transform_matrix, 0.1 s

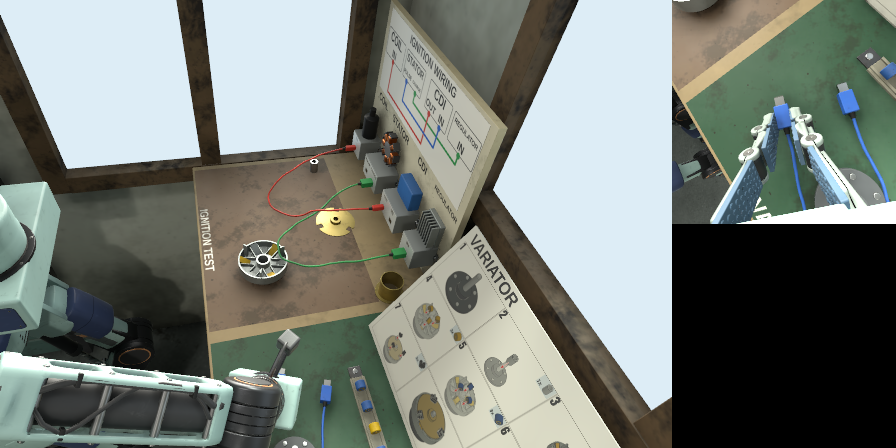R 454 -246 44, 20 47 -86, 92 -39 0, 17. Base. Camera 399 -578 796, 24 65 -72, 96 -26 9
matrix: 0.332 0.922 0.200 0.454 0.795 -0.388 0.466 -0.246 0.507 0.005 -0.862 0.044; gripper: 0.017
base: 0.000 0.000 0.000

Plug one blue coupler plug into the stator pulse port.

matrix: 0.359 0.908 0.216 0.462 0.783 -0.419 0.459 -0.249 0.507 0.005 -0.862 0.087; gripper: 0.000
